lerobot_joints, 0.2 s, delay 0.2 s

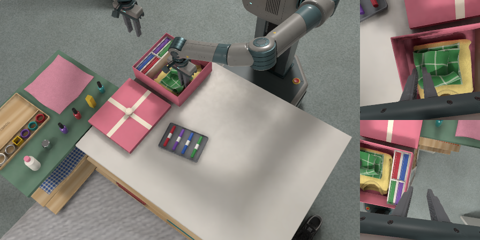R joints 116 61 -102 101 -76 98 -143, 566 -419 198, 0 0 -100, 3 -100 0, 39. L joints 101 -4 -107 78 104 -78 74, 596 -127 46, 0 3 -100, -6 -100 -3, 13. Torso joints 591. Base. Camera 1302 512 1527, -32 -33 -89, -59 80 -8
{"right_j1.pos": 115.8, "right_j2.pos": 61.4, "right_j3.pos": -101.8, "right_j4.pos": 100.6, "right_j5.pos": -76.3, "right_j6.pos": 98.4, "right_j7.pos": -142.6, "right_grip.pos": 31, "left_j1.pos": 101.3, "left_j2.pos": -3.6, "left_j3.pos": -106.6, "left_j4.pos": 77.5, "left_j5.pos": 104.4, "left_j6.pos": -77.7, "left_j7.pos": 74.4, "left_grip.pos": 11, "t1.pos": 591.4, "forward.pos": 0.0, "left.pos": 0.0, "turn_left.pos": 0.0}

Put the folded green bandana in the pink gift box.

{"right_j1.pos": 115.8, "right_j2.pos": 61.4, "right_j3.pos": -101.8, "right_j4.pos": 100.6, "right_j5.pos": -76.3, "right_j6.pos": 98.4, "right_j7.pos": -142.6, "right_grip.pos": 31, "left_j1.pos": 104.8, "left_j2.pos": -4.3, "left_j3.pos": -105.1, "left_j4.pos": 76.4, "left_j5.pos": 107.4, "left_j6.pos": -80.4, "left_j7.pos": 73.6, "left_grip.pos": 15, "t1.pos": 591.2, "forward.pos": -0.2, "left.pos": -0.1, "turn_left.pos": 0.0}
